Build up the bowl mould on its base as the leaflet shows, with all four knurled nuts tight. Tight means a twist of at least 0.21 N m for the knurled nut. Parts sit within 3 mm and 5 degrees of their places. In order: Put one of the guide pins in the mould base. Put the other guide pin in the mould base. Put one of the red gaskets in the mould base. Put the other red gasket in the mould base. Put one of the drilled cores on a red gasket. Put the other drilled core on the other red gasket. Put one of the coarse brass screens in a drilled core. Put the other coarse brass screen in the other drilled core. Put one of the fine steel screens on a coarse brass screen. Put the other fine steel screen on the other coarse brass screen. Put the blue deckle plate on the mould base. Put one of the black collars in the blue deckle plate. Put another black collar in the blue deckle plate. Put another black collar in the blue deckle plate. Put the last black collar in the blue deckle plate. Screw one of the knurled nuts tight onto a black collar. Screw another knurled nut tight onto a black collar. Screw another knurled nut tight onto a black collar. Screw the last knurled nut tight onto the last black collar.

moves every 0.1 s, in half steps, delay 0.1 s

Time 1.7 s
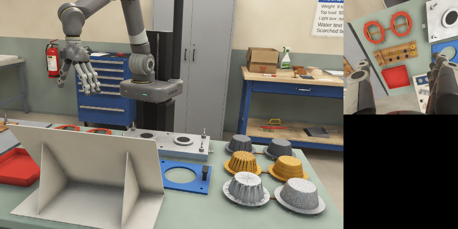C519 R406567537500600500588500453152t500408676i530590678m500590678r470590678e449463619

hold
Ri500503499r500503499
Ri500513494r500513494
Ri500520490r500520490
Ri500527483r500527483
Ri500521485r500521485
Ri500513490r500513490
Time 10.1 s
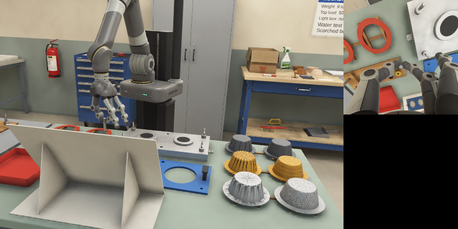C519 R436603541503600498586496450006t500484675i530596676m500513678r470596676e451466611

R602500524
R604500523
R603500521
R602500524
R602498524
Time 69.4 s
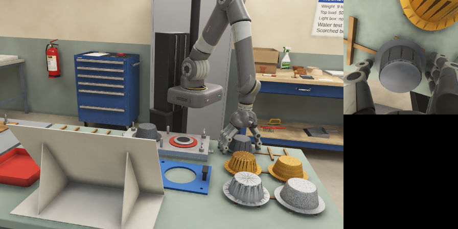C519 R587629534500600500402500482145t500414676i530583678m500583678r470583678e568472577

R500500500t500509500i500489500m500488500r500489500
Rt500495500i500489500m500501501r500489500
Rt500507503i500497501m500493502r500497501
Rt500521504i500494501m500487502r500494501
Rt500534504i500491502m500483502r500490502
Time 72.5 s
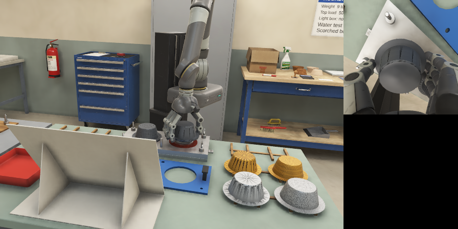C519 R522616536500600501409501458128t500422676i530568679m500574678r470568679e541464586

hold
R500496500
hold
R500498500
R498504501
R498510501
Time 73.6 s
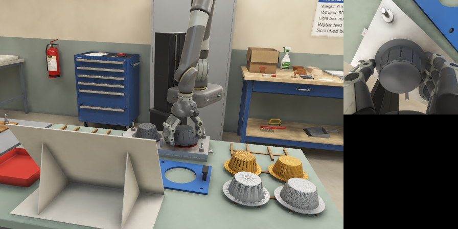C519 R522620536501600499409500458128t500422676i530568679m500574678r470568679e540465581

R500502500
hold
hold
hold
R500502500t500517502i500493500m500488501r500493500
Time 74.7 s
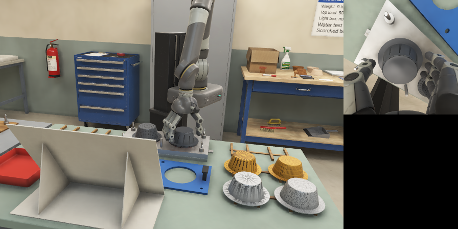C519 R522614535501600499409500458135t500419676i530571679m500578678r470571679e540463588

R538442478t500496500i500508499m500503500
R565464464
R586482456t500501500
R595494452
R597498451
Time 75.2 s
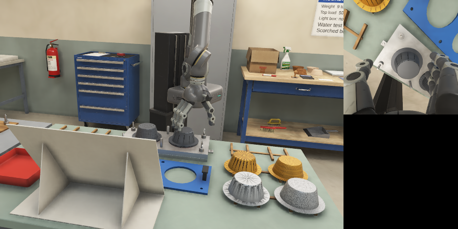C519 R535601529500600499409500458148t500413676i530584678m500584678r470584679e541461597

R597500451
R596500450
R596500450
R597500451
R597500451500500500500
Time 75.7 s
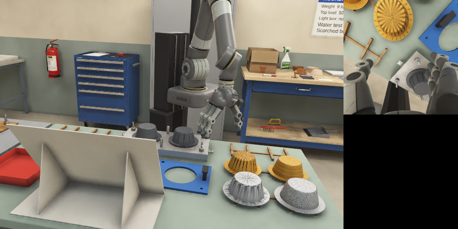C519 R562601515500600500409500458147t500414676i530584678m500584678r470584679e552464587

R597502451
R596506450e540528458
R594510451
R594514451
R596518450
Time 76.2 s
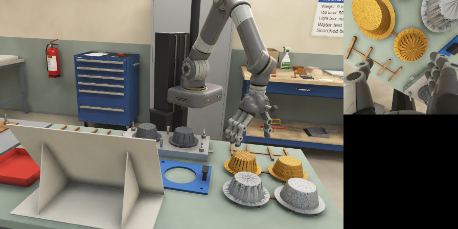C519 R589602501499600500409500458147t500414676i530584678m500584678r470584679e565472575

R597522451
R591522453
R581522459
R564522467
R545518477
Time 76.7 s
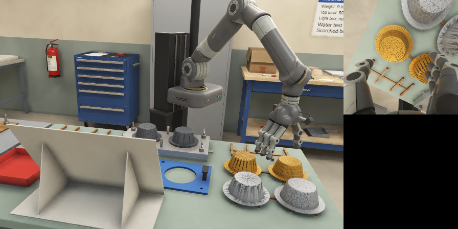C519 R614608488499600501409500458147t500414676i530584678m500584678r470584679e580486563

R525514484
R509508492
hold
hold
hold
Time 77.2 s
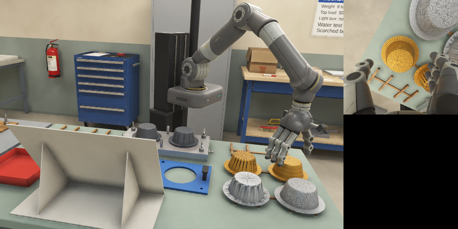C519 R621611484500600500409500458147t500414676i530584678m500584678r470584679e584491560

R499520503t500504500i500496500m500496500r500497500
R500542504498498501500t500512500i500488500m500488500r500489500
R499548503i500488500m500488500
R500538500500500500500t500508500i500489500m500489500r500490500
R500526500t500505500i500496500m500495500r500497500
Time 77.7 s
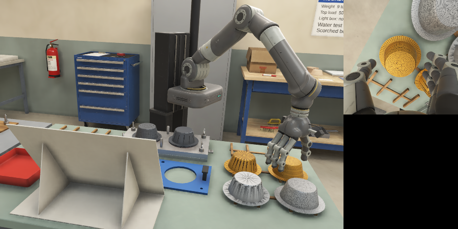C519 R621618485499600499410499457127t500423676i530573678m500574678r470574679e585493559

R500516500t500505500i500497500m500496500r500497500
R500508500t500502500r500497500
Rt500501499r500497499
Rt500498499r500501499
Rt500504500i500497500m500497500r500499500
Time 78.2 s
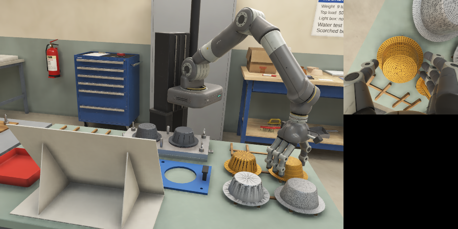C519 R621623485500600500409499458116t500428676i530568678m500567678r470569678e586496557

Rt500504500i500496500m500496500r500496500
Rt500512500i500488500m500488500r500488500
R500502500t500511500i500488500m500488500r500488500
Rt500509500i500488500m500488500r500488500
Rt500503500i500489500m500496500r500488500
Rt500498500i500501500m500498500r500500501
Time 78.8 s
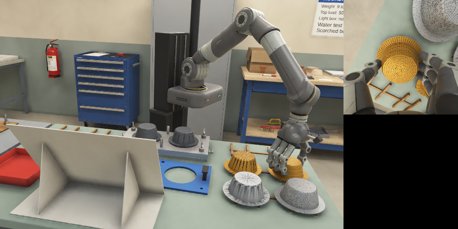C519 R621623485500600500409499458095t500438676i530553678m500556678r470554678e586496557

Rt500503501i500501500m500496500r500501500
Rt500508501i500499500m500493500r500500499
Rm500494500r500498500
Rt500513500i500492500m500488500r500493500
Rt500513499m500487500r500493500
hold
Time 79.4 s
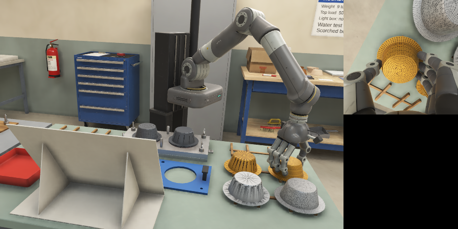C519 R621623485500600500409500458094t500439677i530550678m500556678r470551678e586496557

Rm500486499
R500498500i500495499
R500488500
R498472501
R492446503
R481426507
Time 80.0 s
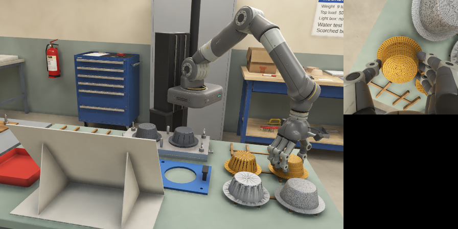C519 R621619485500600500409499458093t500439676i530548678m500555678r470549678e586494558

R460418515
R439422526
R421436533
R410454537e439446538
R402474540
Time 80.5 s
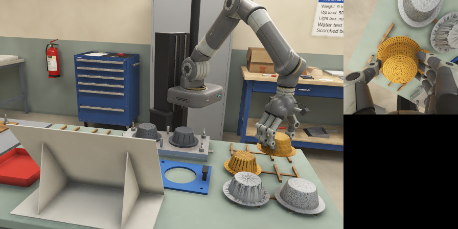C519 R605599491500600499409499458093t500439676i530548678m500555678r470549678e575480569

R398488540
R399498542
R401500541
R399500542
R399498542
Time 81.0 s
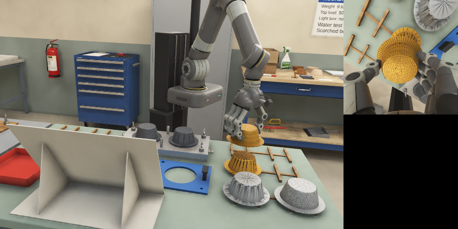C519 R580597501500600499409500458093t500439676i530548678m500555678r470549678e560469579

R399500542
R401500541
R401500541
R401500541
R399500542
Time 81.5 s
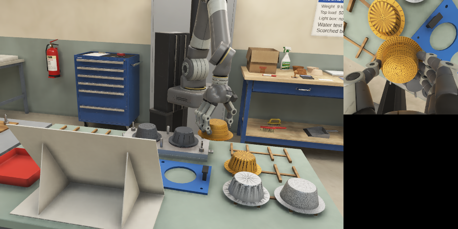C519 R550597514500600499409500458093t500439676i530548678m500555678r470549678e548463589

R401498541
R401500541
R398500540
R398500540
R401500541
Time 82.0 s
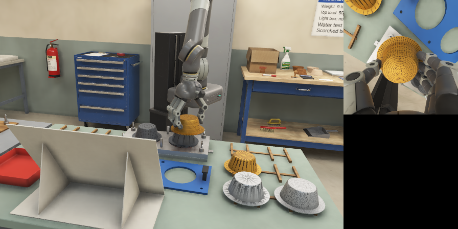C519 R522597526500600499409500458093t500439676i530548678m500555678r470549678e539461596

R401500541
R401500541
R401500541
R404500539
R415506534
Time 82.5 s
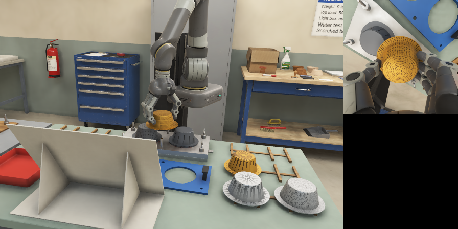C519 R494597537500600499409500458093t500439676i530548678m500555678r470549678e534460599

R430514527
R452516518
R471514511
R487508506
hold
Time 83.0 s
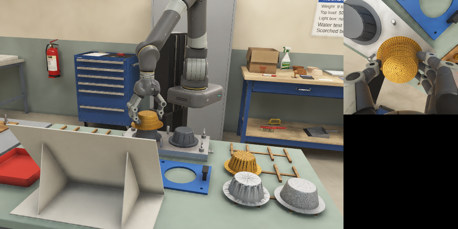C519 R480600543500600500409500458093t500439676i530548678m500555678r470549678e531462592

hold
hold
hold
R502518499499500503500
R503538501499500506500
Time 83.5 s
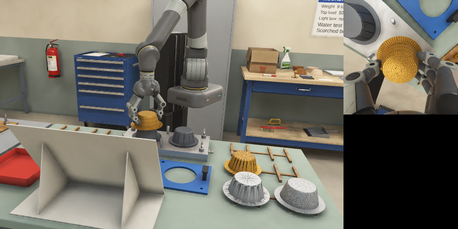C519 R480600543500600500409499458093t500439676i530548678m500555678r470549678e531462592

R503546501
R500542500
R498536501
R500528500
R500518500
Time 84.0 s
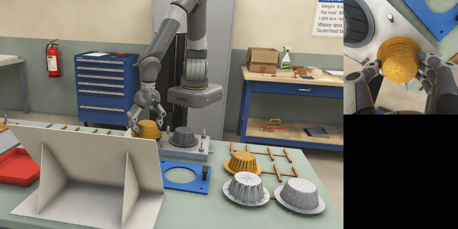C519 R480612543497600499409497458093t500439676i530548678m500555678r470549678e530465582

R500510500
R500506500
R500504500
hold
hold
Rt500510500i500497500m500491500r500498500
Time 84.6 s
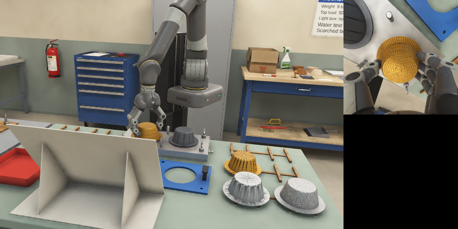C519 R480614543498600499409498458093t500439676i530548678m500555678r470548678e529466580

R500498500t500503500i500499500m500497500r500499500
R500488500t500499500i500501500m500501500r500501500
R501474502t500498500i500502500m500502500r500502500
R501456502t500497500i500504500m500503500r500504500
R502442499t500494500i500510500m500506500r500510500
R507448496t500490500i500517500m500510500r500517500
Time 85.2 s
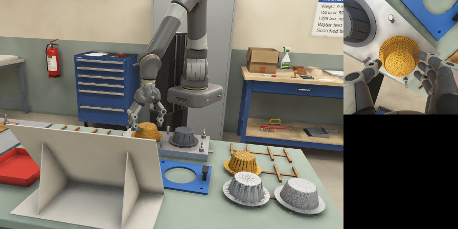C519 R480607543497600499409497458099t500436676i530551678m500558678r470552678e531464585

R515464493t500494500
R535484481t500498500
R558496468
R576500460
R587500455
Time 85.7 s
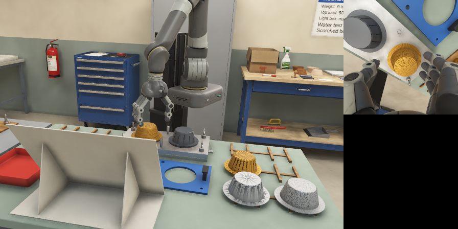C519 R490601538497600499409497458113t500431676i530567678m500567678r470567678e534461594

R594500453
R594500453501500497500
R591500453
R592500452
R594500453
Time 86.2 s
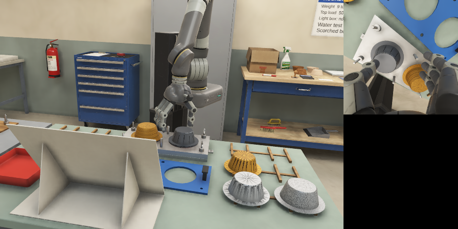C519 R515601525497600500409498458113t500431676i530567678m500567678r470567678e540462592

R592498454
R594500453
R592502452e525512472
R592508452
R591516453500500496500
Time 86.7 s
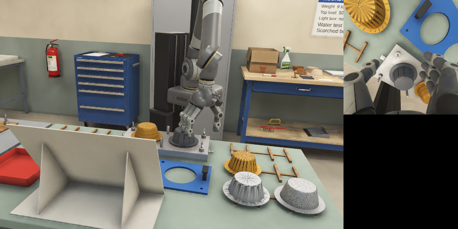C519 R541601511497600500409497458113t500431676i530567678m500567678r470567678e548464585

R592520454
R589522454
R591520453
R587520455
R575522462
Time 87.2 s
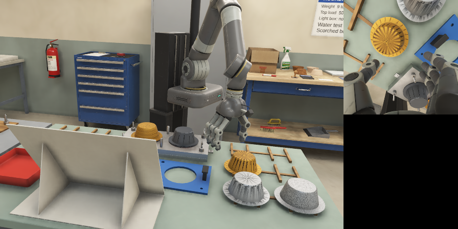C519 R566606498499600500409499458113t500431676i530567678m500567678r470567678e559471574

R559520470
R538516478
R523514488
R511508495
R503502498
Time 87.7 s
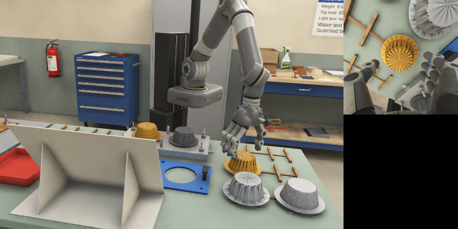C519 R579611492499600500409499458113t500431676i530567678m500567678r470567678e568478567

hold
hold
R500520500499500498500
R498540501
R498546501
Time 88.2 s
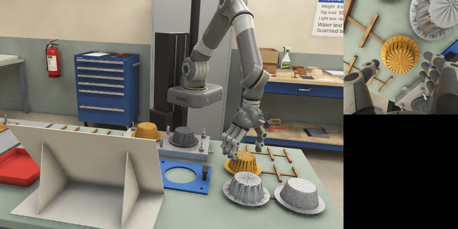C519 R579614492500600499409500458113t500431676i530567678m500567678r470567678e568478566

R500540500
R498528501
R499516503
R500506500
R500502500
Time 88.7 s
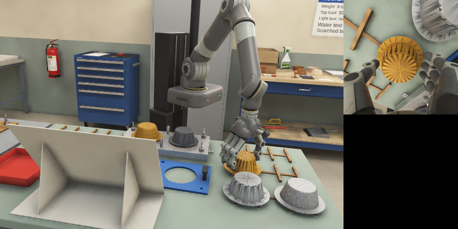C519 R579622492500600499409500458113t500431676i530567678m500567678r470567678e570482561

hold
hold
R500502500t500505500i500496500m500496500r500496500
Rt500513500i500488500m500488500r500489500
Ri500488500m500488500r500489500
R501500502i500488500m500488500r500488500
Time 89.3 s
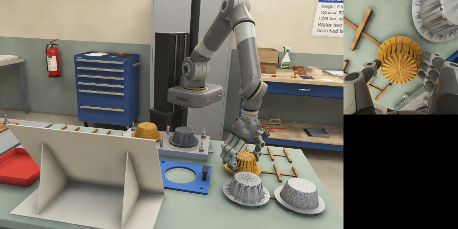C519 R579623492500600499409500458098t500438676i530559678m500560678r470560678e570483561

Rt500493500i500489500m500501500r500488500
Rt500497500i500500501m500498500r500501500
Rt500504500i500501500m500496500r500502500
Rt500516500i500495500m500488500r500496500
Ri500493499
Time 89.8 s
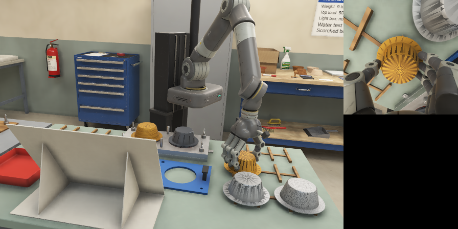C519 R579623492500600499409500458096t500438676i530552678m500557678r470553678e570483561

Ri500493500m500487500r500493500
Rt500513499i500493499m500486499
Rr500495499
R500498500
R500488500
R500476500
R493454504
R485434510
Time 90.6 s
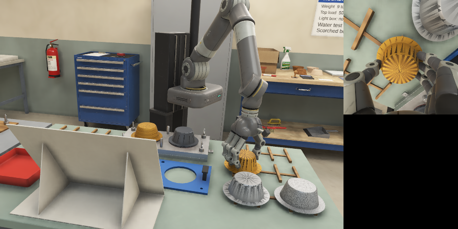C519 R579621492500600499409500458093t500439676i530548678m500556678r470549678e569482562

R468426525
R452428537
R439436545
R431448552
R426464555
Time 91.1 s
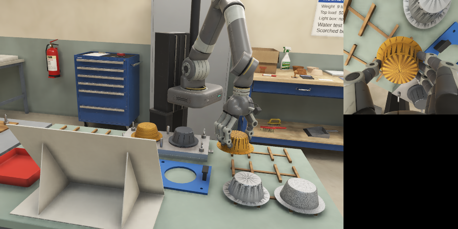C519 R569602500500600499409500458093t500439676i530548678m500556678r470549678e560470577

R421480559
R419492560
R419498560
R420500561
R420500561
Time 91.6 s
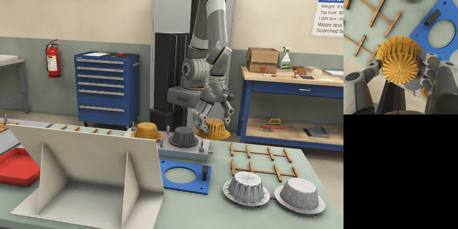C519 R548597516500600499409500458093t500439676i530548678m500556678r470549678e547463591

R421500559
R424502557
R435508547
R449514539
R466516526
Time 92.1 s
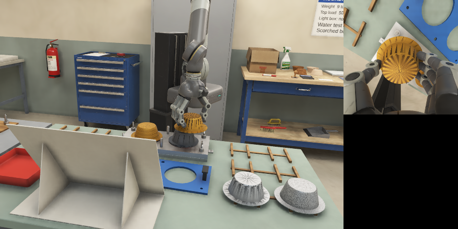C519 R527597532501600499409500458093t500439676i530548678m500556678r470549678e538460603

R481512514
R490508506
R497502502501500502500
hold
hold
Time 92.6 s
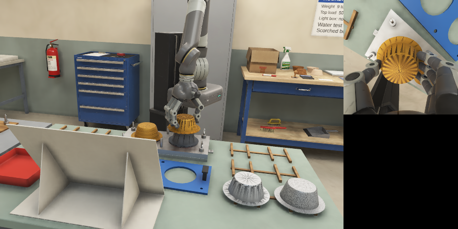C519 R522600536500600499409500458093t500439676i530548678m500556678r470549678e537460603

R501518497502500503500
R502538496501500506500
R502548496
R500546500
R499536503
